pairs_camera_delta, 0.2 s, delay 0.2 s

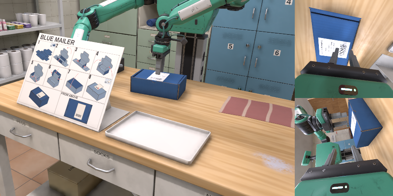R -123 -177 1238, 94 -2 33, -11 92 37, 49. L 55 -123 1216, -8 91 40, -36 35 -87, 33. Base. Camera 468, 4 -92 -39

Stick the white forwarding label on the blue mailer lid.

R: position x=+2 y=-1 z=+1 rotation rx=-0.1 ry=+0.0 rz=+0.1 | L: position x=+84 y=-43 z=-45 rotation rx=+0.1 ry=+0.0 rz=+0.0 grip=+16 | base forward=+0 left=+0 turn_left=+0.0
